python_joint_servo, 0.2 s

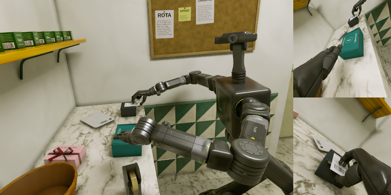R joints 83 75 -85 102 32 -25 58, 605 -378 78, 54 6 -84, 84 9 54, 31, tips 15 23 124, 24 70 125, 6 70 125, -10 40 66, -21 39 60. L joints 95 65 -81 87 119 -61 -41, 541 291 127, 11 -17 -98, -53 82 -20, 29, tips 56 -104 74, 27 -143 97, 4 -153 102, -18 -145 98, -40 -123 85. Torso joints 244. Base. Camera 420 964 608, 7 -94 -34, -100 -5 -7
right.servo_j([1.442, 1.307, -1.483, 1.781, 0.563, -0.433, 1.013])
right.gripper.move(0.031)
right.move_thumb(0.015, 0.023, 0.124)
right.move_index(0.024, 0.070, 0.125)
right.move_middle(0.006, 0.070, 0.125)
right.move_ring(-0.010, 0.040, 0.066)
right.move_little(-0.021, 0.039, 0.060)
left.servo_j([1.667, 1.133, -1.406, 1.517, 2.085, -1.056, -0.712])
left.gripper.move(0.029)
left.move_thumb(0.056, -0.104, 0.074)
left.move_index(0.027, -0.143, 0.097)
left.move_middle(0.004, -0.153, 0.102)
left.move_ring(-0.018, -0.145, 0.098)
left.move_little(-0.040, -0.123, 0.085)
torso.move(0.244)
base.move(0.000, 0.000, 0.000)

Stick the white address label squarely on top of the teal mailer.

right.servo_j([1.455, 1.309, -1.485, 1.783, 0.585, -0.438, 0.996])
right.gripper.move(0.021)
right.move_thumb(0.015, 0.028, 0.124)
right.move_index(0.024, 0.065, 0.125)
right.move_middle(0.006, 0.065, 0.125)
left.move_index(0.027, -0.142, 0.098)
left.move_middle(0.004, -0.154, 0.101)
left.move_ring(-0.018, -0.145, 0.097)
left.move_little(-0.040, -0.122, 0.085)
